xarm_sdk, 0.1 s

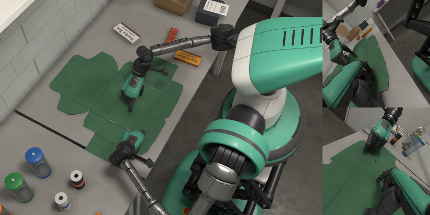R 467 -1 17, 0 -1 -100, -1 100 -1, 51, tips 15 1 124, 15 91 126, 6 43 74, -10 40 66, -21 39 60. L 358 170 -1, 3 -12 -99, -10 99 -12, 26, tips 16 -18 106, 16 -75 108, 6 -43 74, -10 -40 66, -22 -39 60. Base. Camera 70 706 1321, 19 -48 -85, -89 -46 6
right.set_servo_cartesian([466.5, -1.5, 17.4, -179.3, 0.0, -179.4])
right.set_gripper_position(454)
right.move_thumb(15.2, 1.1, 124.2)
right.move_index(15.1, 91.4, 125.6)
right.move_middle(6.1, 43.3, 74.4)
right.move_ring(-9.7, 39.7, 66.2)
right.move_little(-21.3, 39.3, 59.7)
left.set_servo_cartesian([358.0, 170.3, -1.1, -173.2, 0.9, -173.8])
left.set_gripper_position(228)
left.move_thumb(16.0, -18.3, 106.4)
left.move_index(16.3, -74.6, 107.6)
left.move_middle(6.1, -43.5, 74.3)
left.move_ring(-10.0, -40.0, 66.4)
left.move_little(-21.6, -39.3, 59.7)
base.move(0.0, 0.0, 0.0)

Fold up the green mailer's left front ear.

right.set_servo_cartesian([465.9, -1.9, 10.0, -177.9, -0.3, -179.5])
right.set_gripper_position(472)
right.move_thumb(15.4, 0.8, 124.8)
right.move_index(15.9, 95.3, 125.2)
right.move_middle(6.1, 43.2, 74.9)
right.move_little(-21.0, 39.0, 60.3)
left.set_servo_cartesian([358.1, 164.8, -5.5, -172.7, 0.6, -173.9])
left.set_gripper_position(226)
left.move_thumb(17.0, -18.7, 107.1)
left.move_index(15.6, -74.5, 107.6)
left.move_middle(6.1, -44.2, 74.3)
left.move_ring(-10.0, -40.1, 66.9)
left.move_little(-21.2, -39.2, 59.0)
base.move(0.0, -0.1, 0.0)
